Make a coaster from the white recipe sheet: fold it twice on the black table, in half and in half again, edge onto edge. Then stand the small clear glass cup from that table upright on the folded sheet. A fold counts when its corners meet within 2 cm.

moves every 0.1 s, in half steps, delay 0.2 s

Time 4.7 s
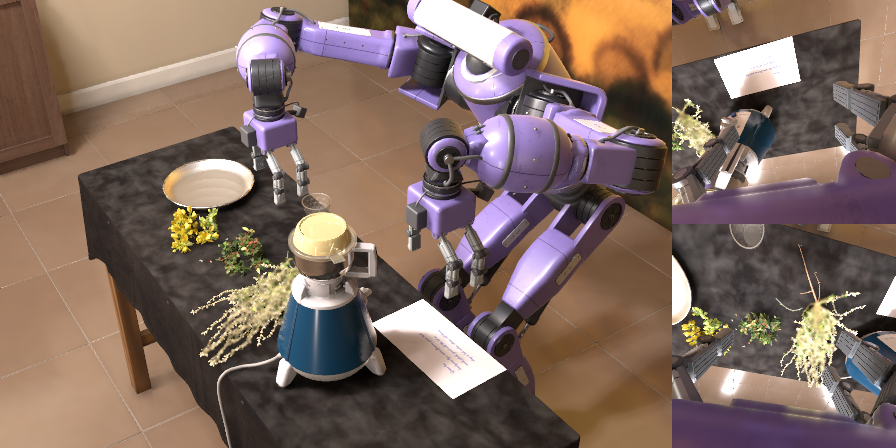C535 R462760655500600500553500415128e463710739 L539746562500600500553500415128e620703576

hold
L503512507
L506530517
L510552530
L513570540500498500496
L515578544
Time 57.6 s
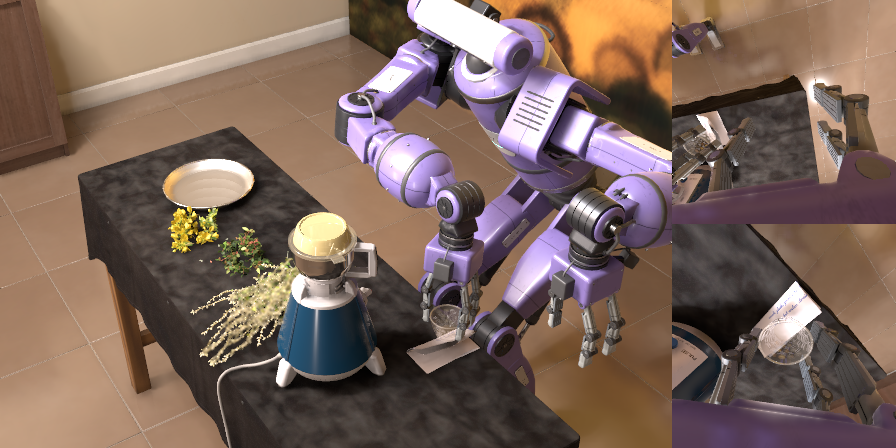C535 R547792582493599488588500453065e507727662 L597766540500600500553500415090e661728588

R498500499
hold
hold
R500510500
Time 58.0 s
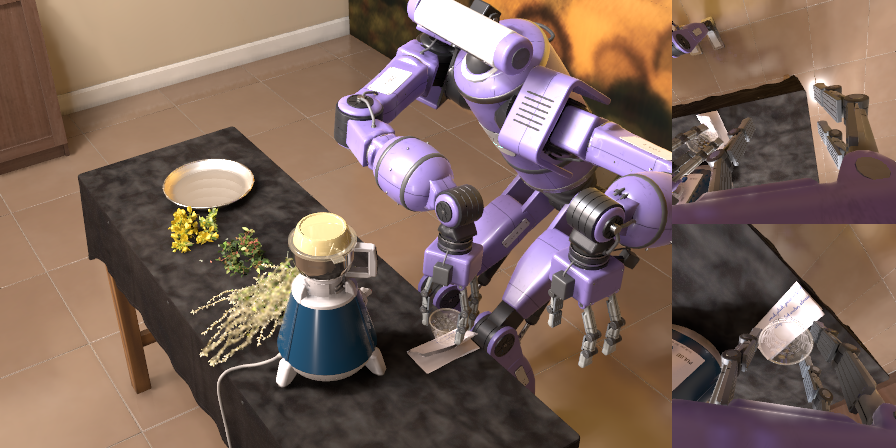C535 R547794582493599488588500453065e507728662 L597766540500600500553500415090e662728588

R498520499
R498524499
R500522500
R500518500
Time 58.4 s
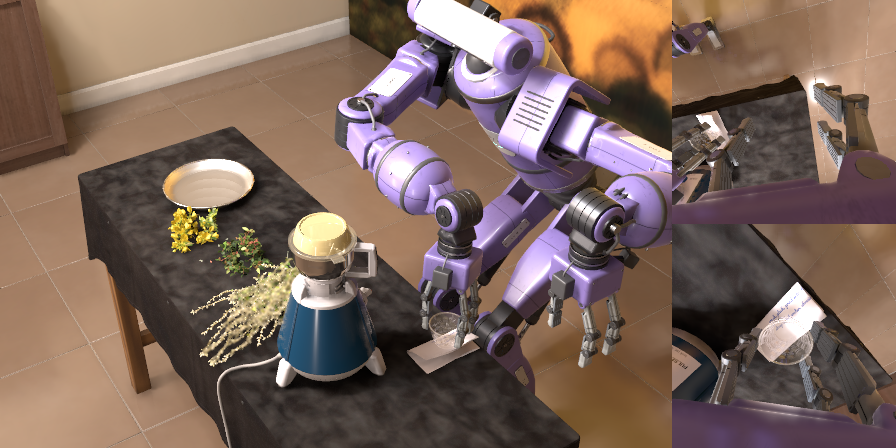C535 R547797582493599488588500453065e507729662 L597766540500600500553500415090e661728588

R500514500
R500512500
R500510500
hold
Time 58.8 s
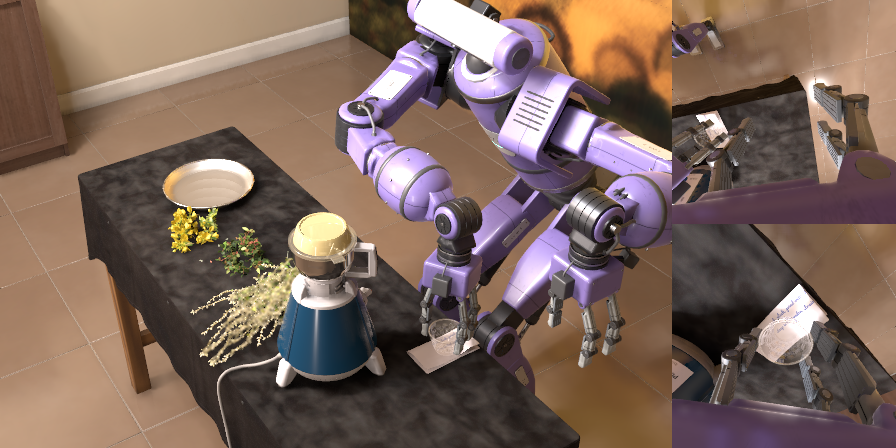C535 R547801582493599488588500453065e507732662 L597766540500600500553500415090e661728588

hold
hold
R500500500500500500523
hold
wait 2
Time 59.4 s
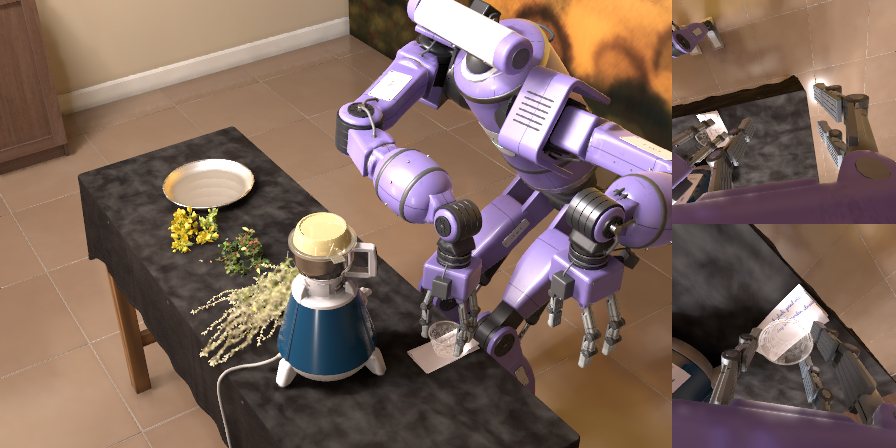C535 R547801582493599488588500453065e507732662 L597766540500600500553500415090e661728588

hold
hold
R500488500
R500466500
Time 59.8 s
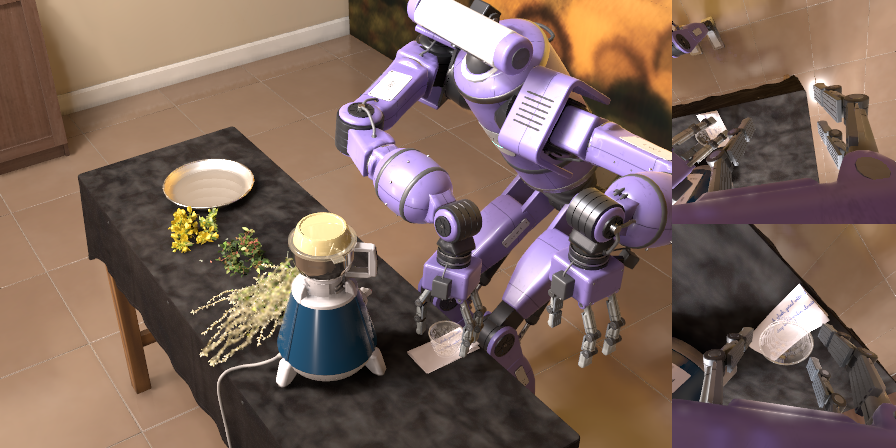C535 R547801582493599488588500453088e507732662 L597766540500600500553500415090e661728588

R501442503
R499420506
R498418520503504499500
R496432537504510498500
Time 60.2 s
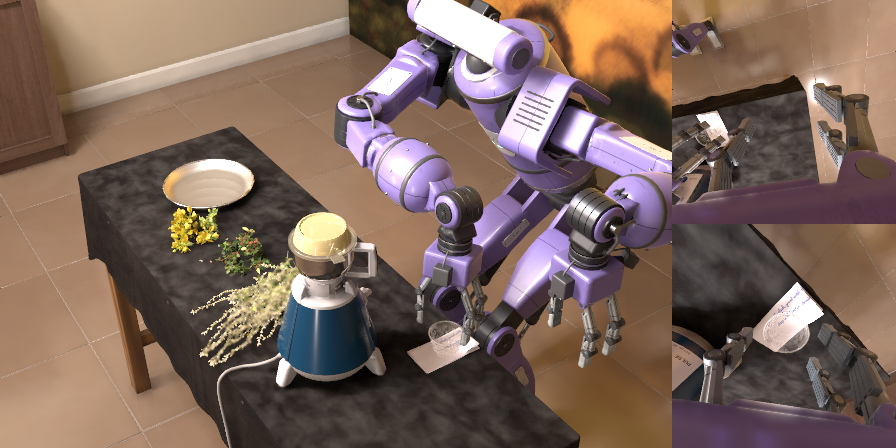C535 R547792582493599487588500453088e507728662 L597766540500600500553500415090e661728588

R494448552504516498505
R493460566505524496500
R493468578508530495508
R493468585509532493500
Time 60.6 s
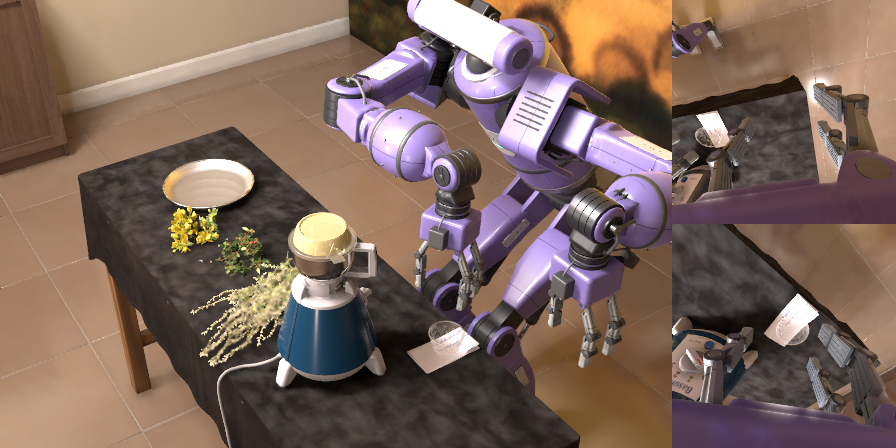C535 R546778592494599490583499445088e502719666 L597766540500600500553500415090e661728588

R493466589507530492504
R490468590509530493500
R492470584509528493500e463476543
R494474571508524495500
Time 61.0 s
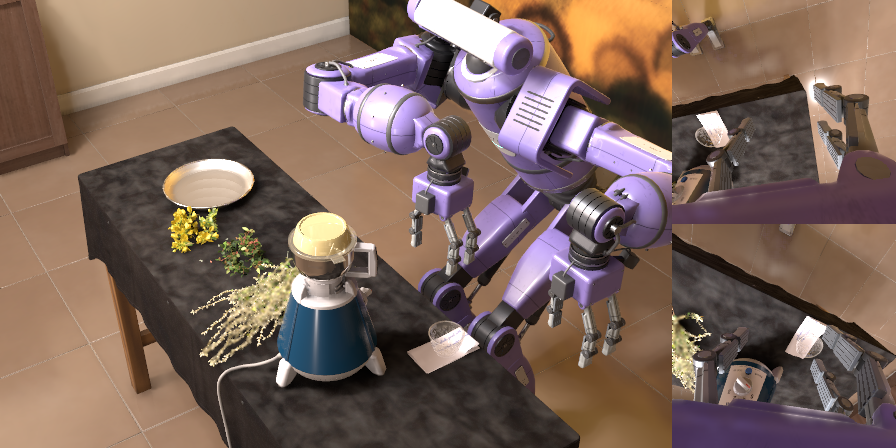C535 R544770611497600495568498427099e491715675 L597766540500600500553500415090e661728588

R496480554507518497504
R496488537507514497500
R498492522504508498500
hold
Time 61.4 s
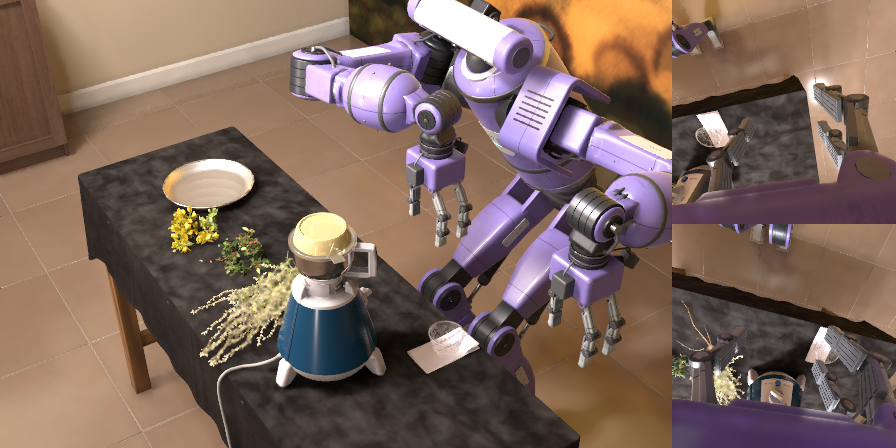C535 R543765625499600499555500417103e484711684 L597766540500600500553500415090e662728588

R499500502
hold
hold
hold
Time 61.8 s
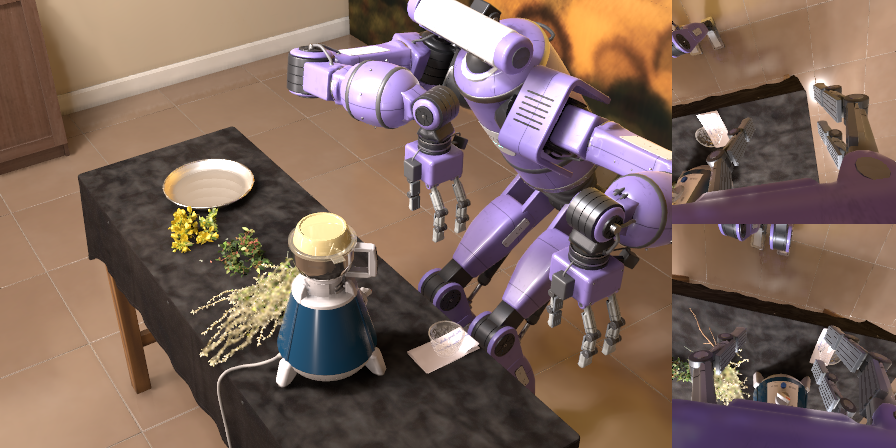C535 R542764627500600500553500415103e483711686 L597766540500600500553500415090e662728588

hold
hold
hold
hold
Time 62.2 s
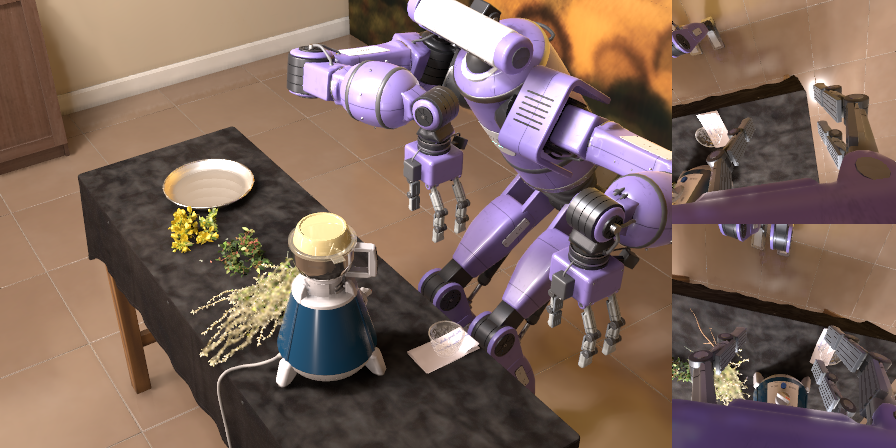C535 R542764627500600500553500415103e483711686 L597766540500600500553500415090e662728588

hold
hold
hold
hold
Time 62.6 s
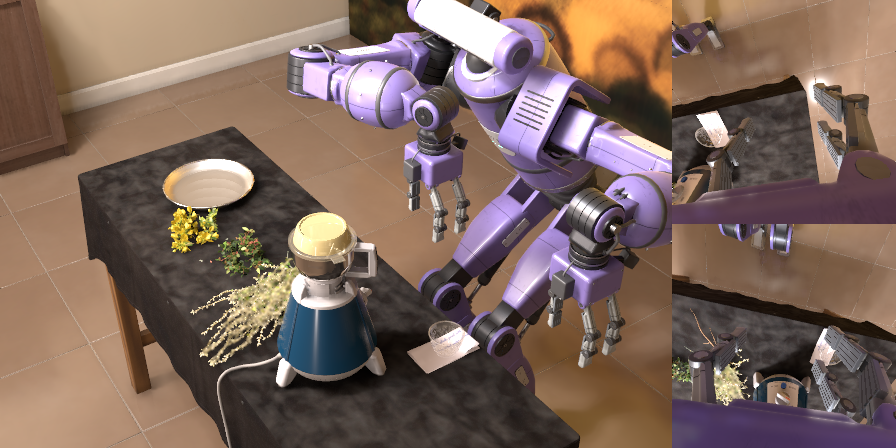C535 R542764627500600500553500415103e483711686 L597766540500600500553500415090e662728588

done
